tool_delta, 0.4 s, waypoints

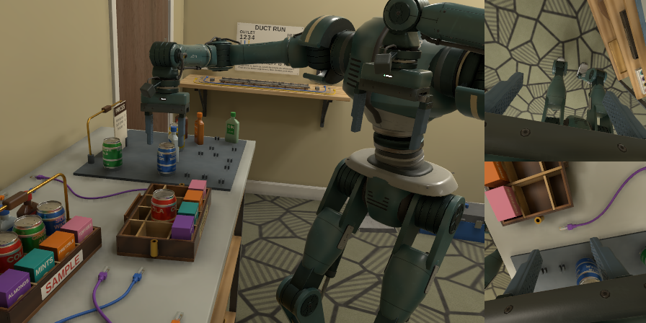R -172 341 1031, 2 100 -9, -99 2 10, 67. L 274 211 756, 0 100 0, -67 0 75, 110. Base. Camera 1304, 2 35 94, 100 -6 0

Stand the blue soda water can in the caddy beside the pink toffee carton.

R397524490496491522500 L500500500 B500500500
